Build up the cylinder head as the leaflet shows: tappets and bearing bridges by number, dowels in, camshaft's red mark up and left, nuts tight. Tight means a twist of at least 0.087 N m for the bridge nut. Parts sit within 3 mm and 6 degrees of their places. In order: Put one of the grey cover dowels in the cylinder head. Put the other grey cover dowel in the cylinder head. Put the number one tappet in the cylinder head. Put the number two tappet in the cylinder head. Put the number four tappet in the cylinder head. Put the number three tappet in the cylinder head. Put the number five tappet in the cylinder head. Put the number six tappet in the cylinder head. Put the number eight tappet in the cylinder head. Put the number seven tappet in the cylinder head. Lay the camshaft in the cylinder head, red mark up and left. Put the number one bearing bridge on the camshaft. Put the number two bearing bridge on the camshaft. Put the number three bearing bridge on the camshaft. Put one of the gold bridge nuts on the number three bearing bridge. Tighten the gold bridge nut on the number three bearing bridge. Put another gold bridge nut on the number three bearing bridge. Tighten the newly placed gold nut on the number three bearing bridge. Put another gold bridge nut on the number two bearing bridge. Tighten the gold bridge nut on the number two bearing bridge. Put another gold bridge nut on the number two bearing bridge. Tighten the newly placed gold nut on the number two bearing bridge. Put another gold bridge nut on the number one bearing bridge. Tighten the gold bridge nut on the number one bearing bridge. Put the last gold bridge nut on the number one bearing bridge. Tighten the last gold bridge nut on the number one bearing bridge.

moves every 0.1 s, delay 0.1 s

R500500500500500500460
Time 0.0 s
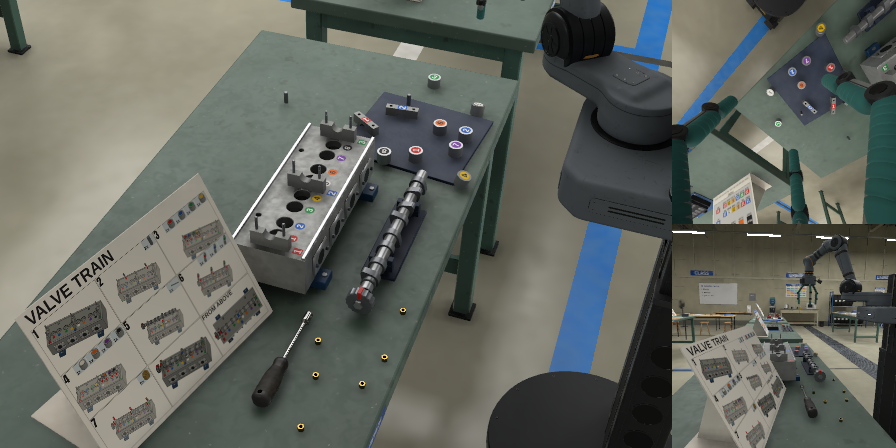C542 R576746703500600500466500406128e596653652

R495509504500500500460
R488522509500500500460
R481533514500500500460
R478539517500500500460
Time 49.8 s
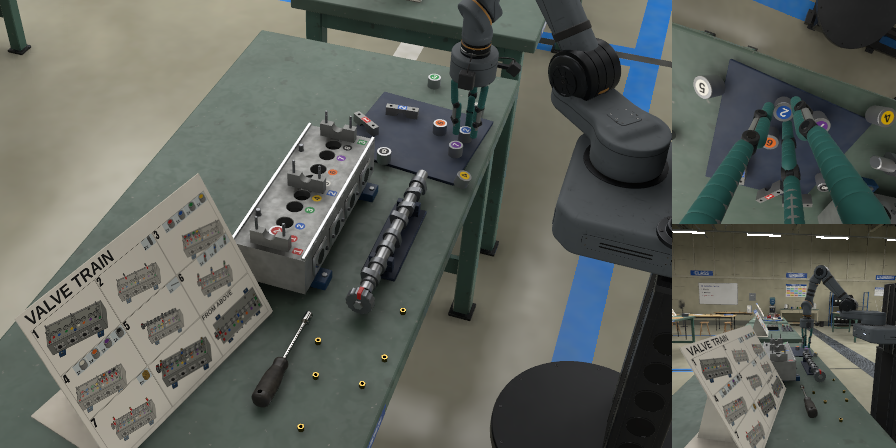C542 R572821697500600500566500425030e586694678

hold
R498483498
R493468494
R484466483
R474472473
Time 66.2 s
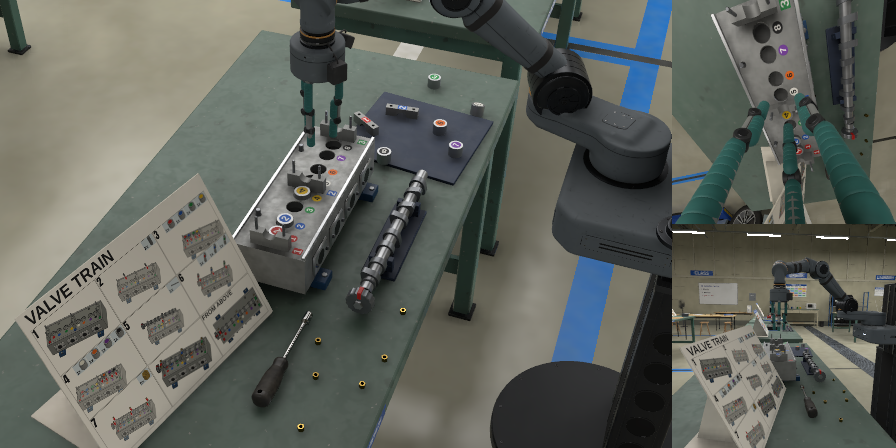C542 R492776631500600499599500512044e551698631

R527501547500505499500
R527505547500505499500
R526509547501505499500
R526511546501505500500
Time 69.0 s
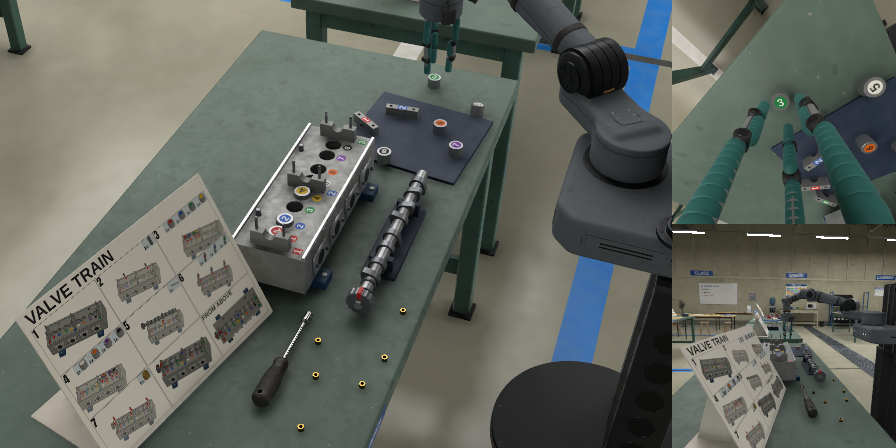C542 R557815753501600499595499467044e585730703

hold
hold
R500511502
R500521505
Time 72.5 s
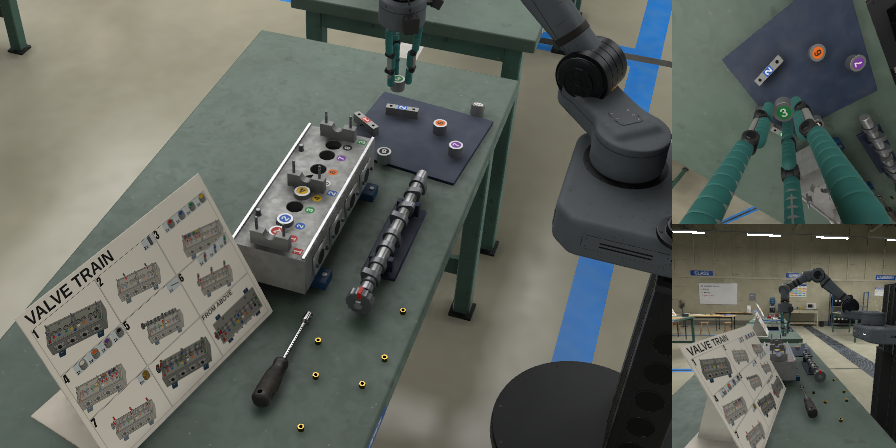C542 R531793704500600500597500475030e576698672

R477479458500498499500
R477480457499497500500
R477480457
R476479458500498500500
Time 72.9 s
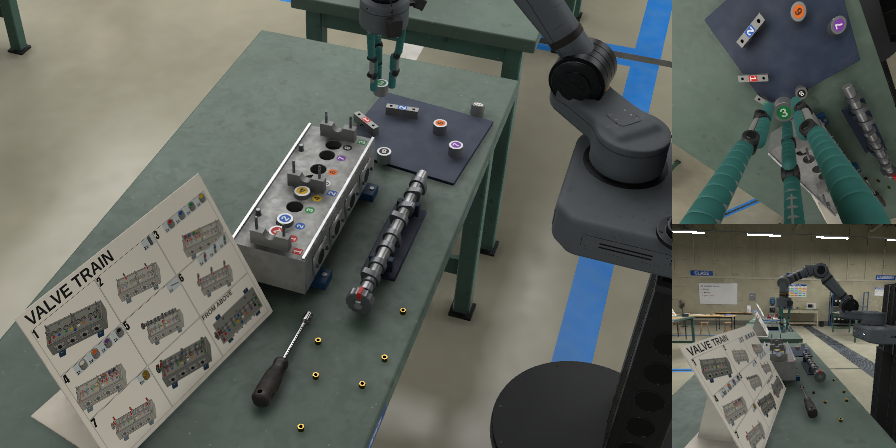C542 R520783683500600500598500478030e571693658

R476479458
R476480457500498500500
R476482457499497500500
R476484456
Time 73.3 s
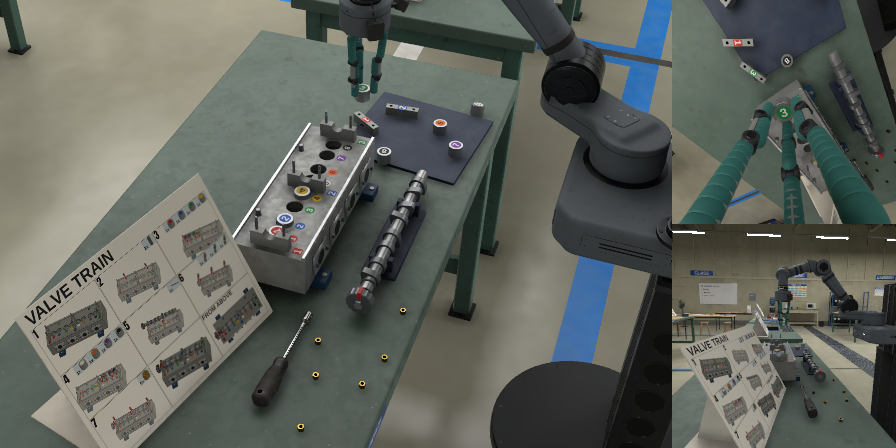C542 R509774664500600500598500481030e565691647

R475487456500498500500
R475489455500497500500
R475493455
R474497455500498500500
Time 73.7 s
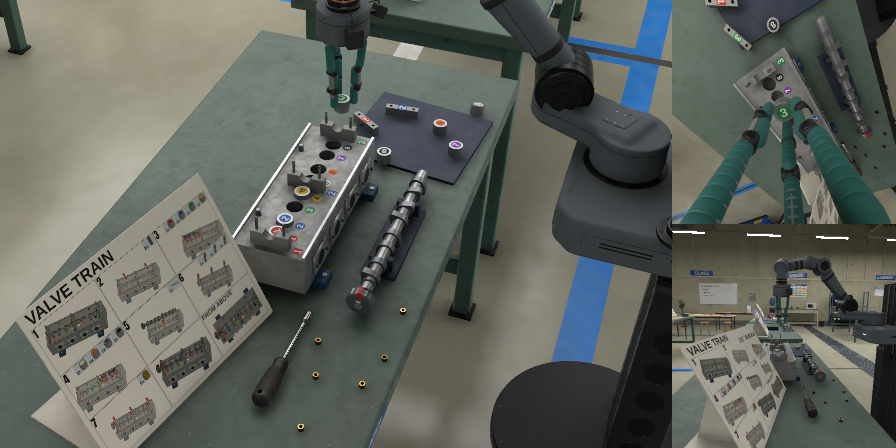C542 R500769646501600500599499485030e558693638

R475506455e477514476
R476515456500498500500
R478524460500497501500
R479530464
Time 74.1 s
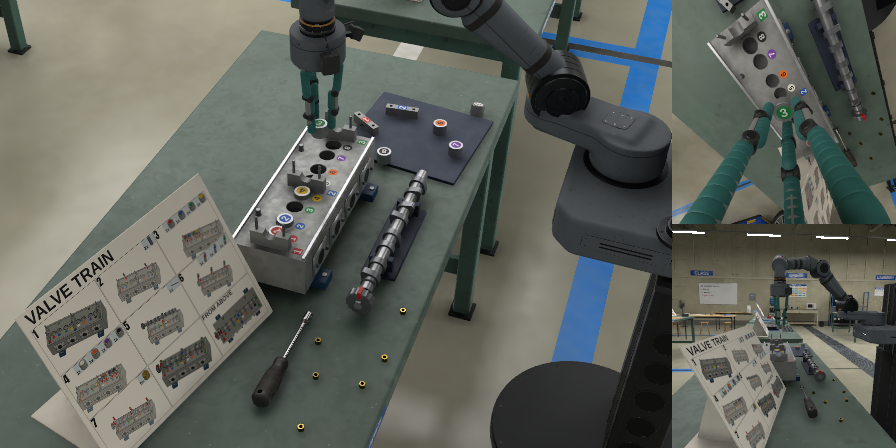C542 R489772624502600501599498488030e545701624

R481536467499498501500
R483538471
R487535478
R491528486500499501500
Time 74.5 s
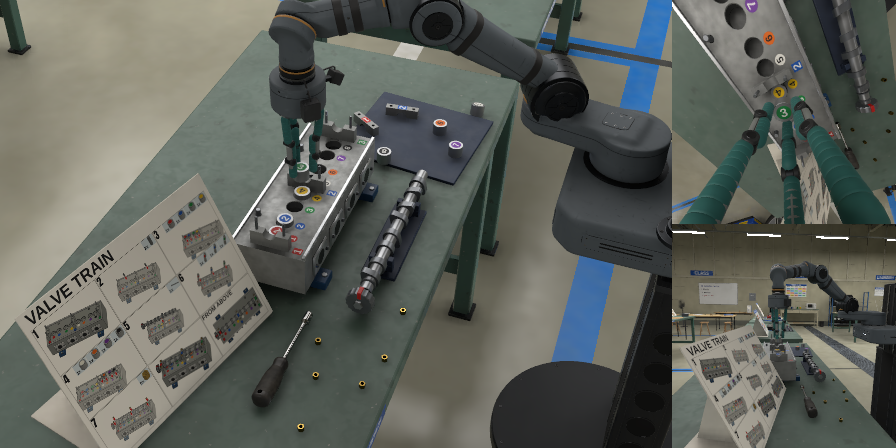C542 R482786611502600500599498490030e539708618

R496516493
hold
hold
hold
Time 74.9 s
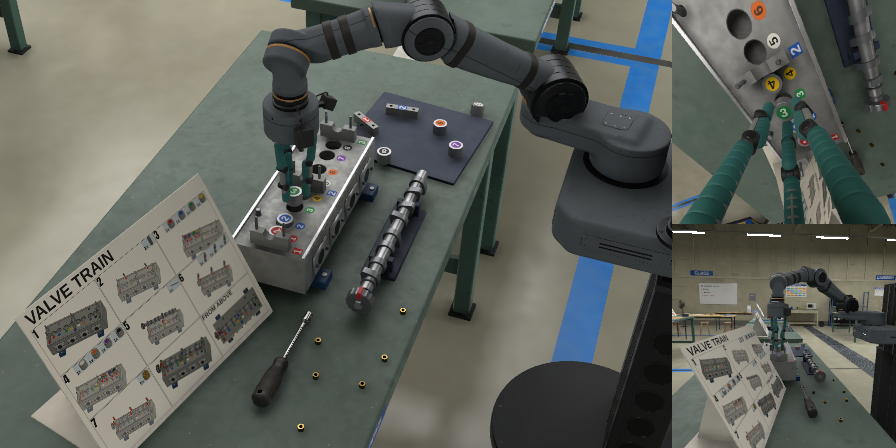C542 R480794607501600501600499491030e537712615

R500506500499500500500
R500512500499500501500
R500512500
R500509501
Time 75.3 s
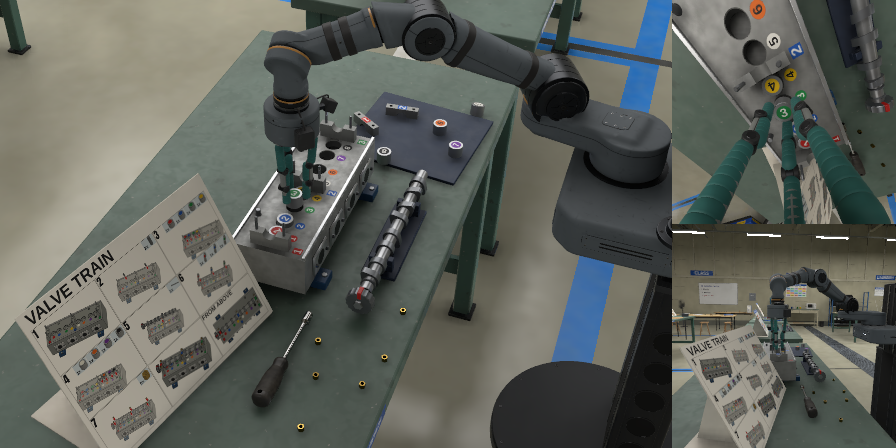C542 R480797607500600499600499491030e537712616

R500510500
R500511500
R500506500
R500501501
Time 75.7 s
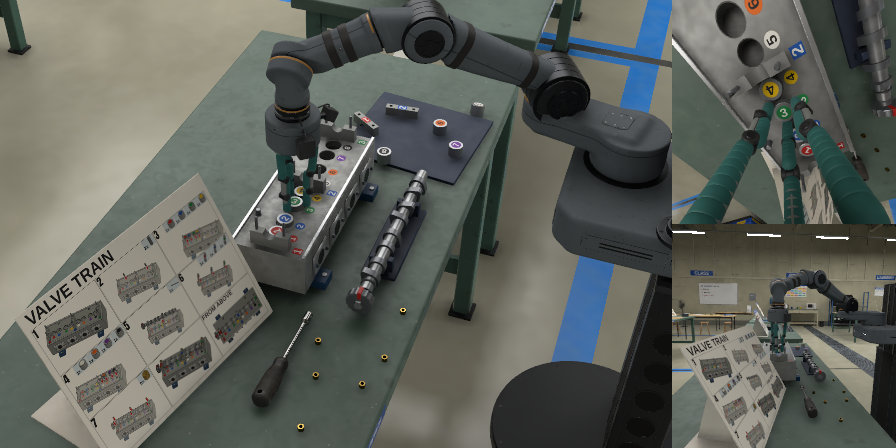C542 R480801607500600499600500491030e537714616

hold
hold
R500501501500500500510
R500501500500500500505
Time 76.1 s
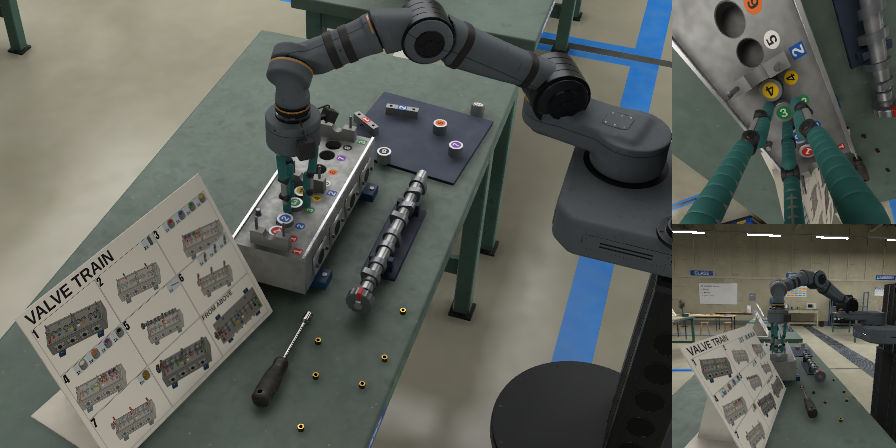C542 R480801607500600499600500491030e537714617

hold
hold
R500490500
R500473501
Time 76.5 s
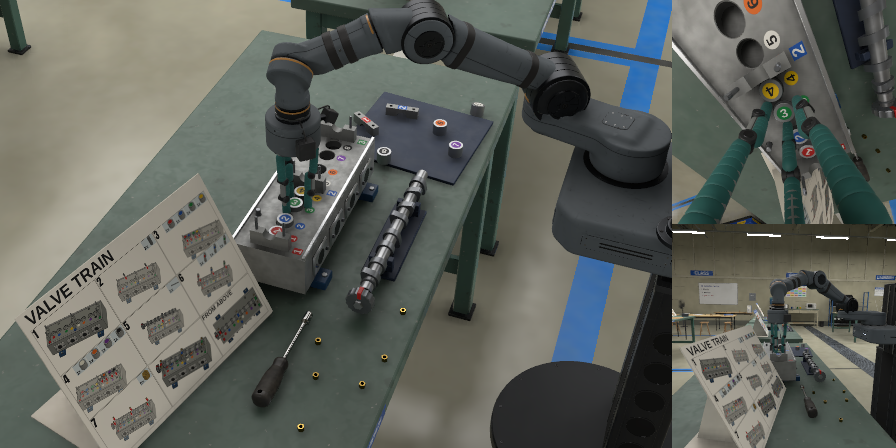C542 R480800607500600499600500491035e537713617

R505461507
R514459515499501500500
R523467526498502500516e525477523
R530478535497502500500
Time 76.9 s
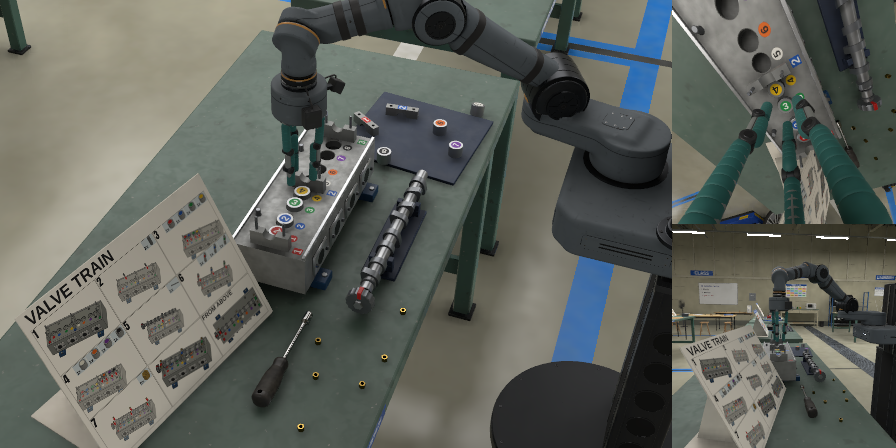C542 R485784613499600498599501489036e544703622

R534487540497502500500
R535492540497503501500
R536496539497503501500
R536500540497502500500
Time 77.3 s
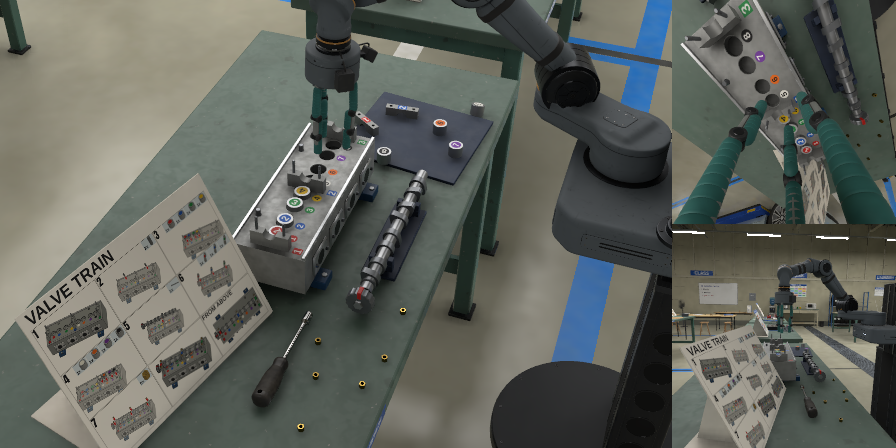C542 R500780631496600493599503485051e560694636

R535504541497502500500
R534507541497503500500
R534509540497503500500
R534511539498502500500
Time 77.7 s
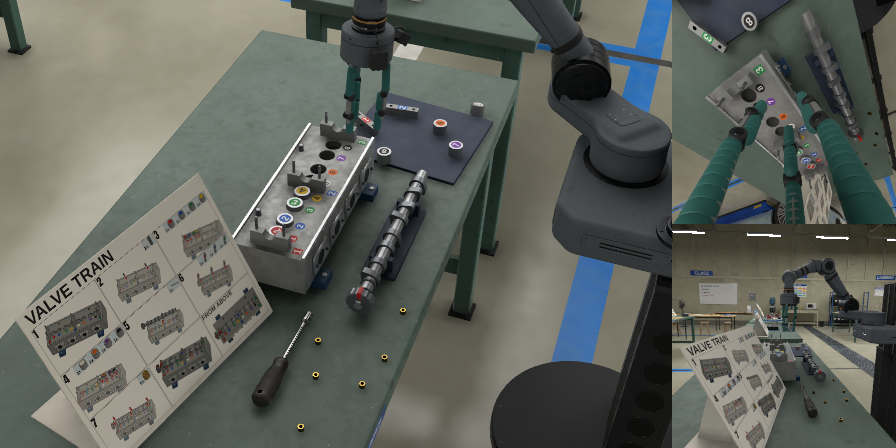C542 R513782647495599489598503482051e571690645

R534513539498502500500
R534513539497502500500
R534514539497503501500
R534515539498503501500
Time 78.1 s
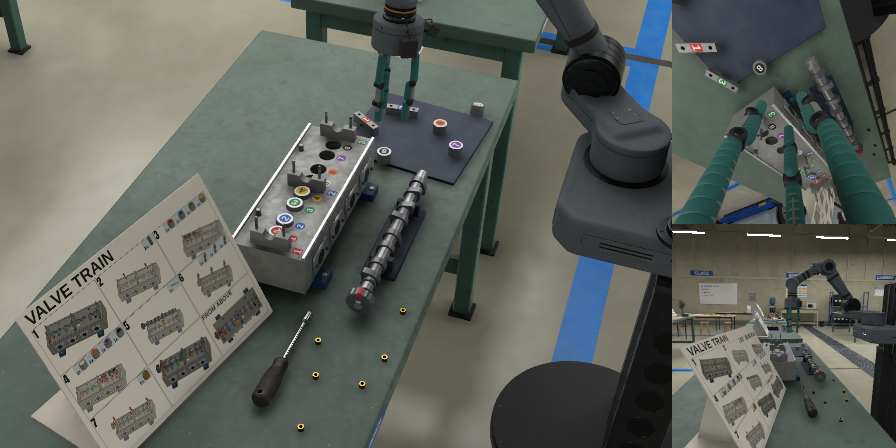C542 R529788667493599485597503478051e584689659

R534515539498502500500
R533515539497502500500
R533515539497503501500
R533515539498503501500e520511526
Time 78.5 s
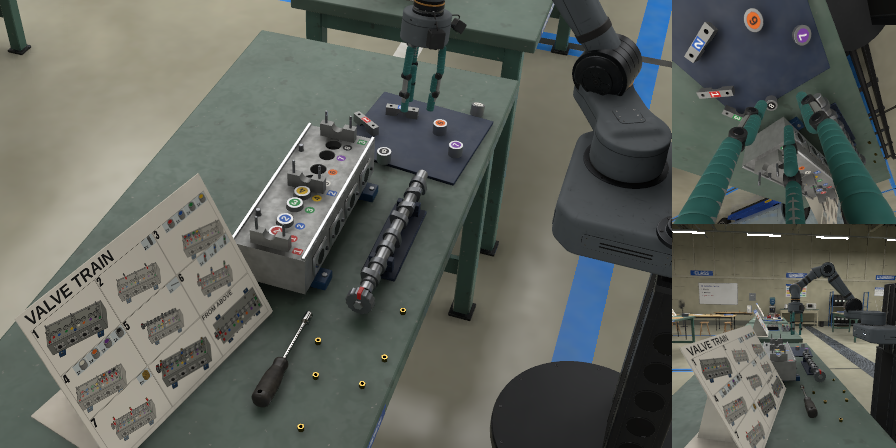C542 R544795685492598481597503474051e591692670

R534515538498502500500
R534515539498502500500
R533515539497502501500
R533516539497503501500
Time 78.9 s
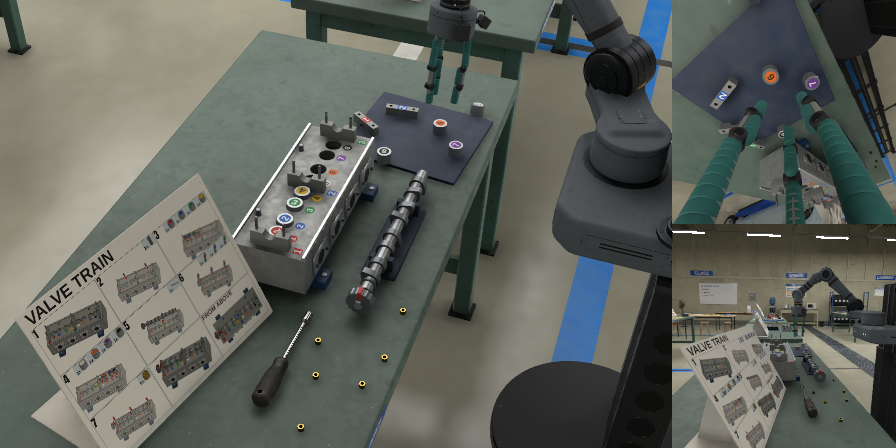C542 R558802702490597477596503471051e599698683

R533515539498503501500
R533515538498502500500
R533515538498502500500
R532516539498502501500
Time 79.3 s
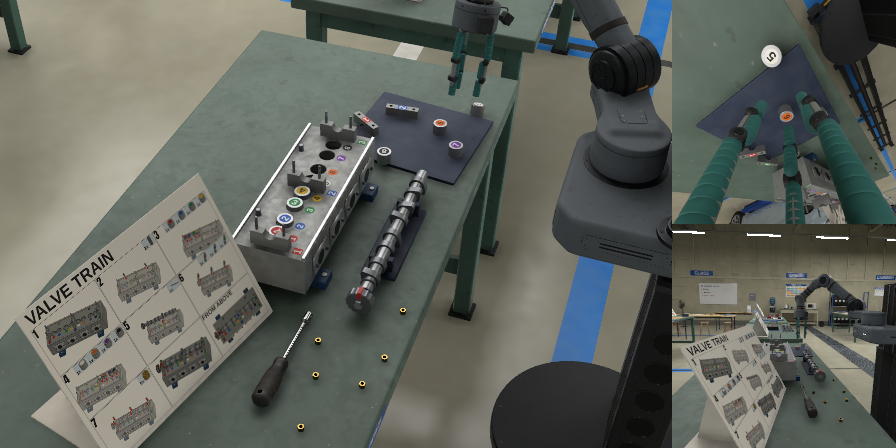C542 R573809720488595472595502468051e606707696

R528516533499502501500
R520517522499502500500
R511513512
hold
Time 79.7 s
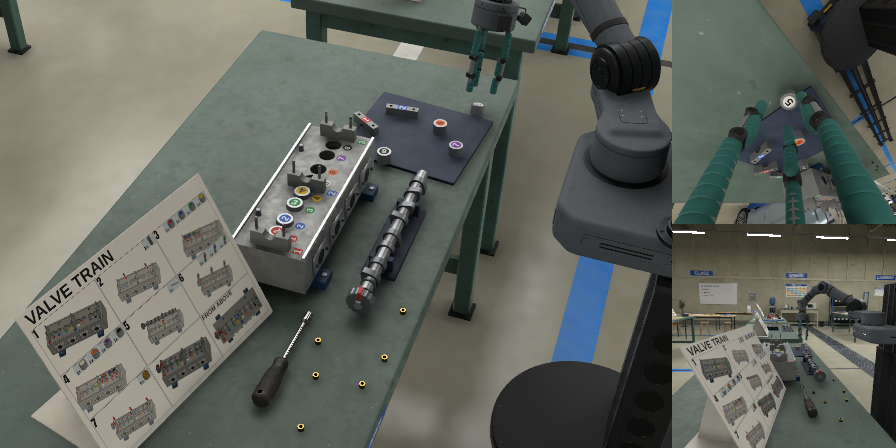C542 R582815730487594470594502465051e611715704

hold
hold
R500500500
R499504499
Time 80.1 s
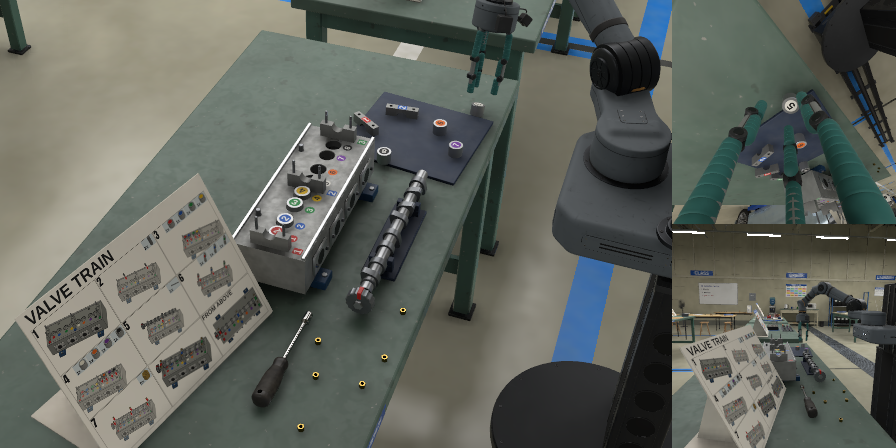C542 R582815731487595471594502465051e611716705

R498511497501500500500
R498514495
R498513496501500500500
R498511497
